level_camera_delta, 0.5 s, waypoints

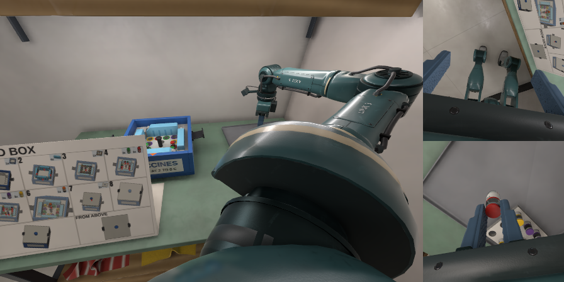R 208 359 569, 2 100 0, 36 -1 93, 19. L -431 119 51, 0 100 0, 51 0 86, 110. Base. Head -59 38. Camera 1309, 0 61 79, 100 0 0

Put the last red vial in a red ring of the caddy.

R305471514501547501492 L500500500 B500500500
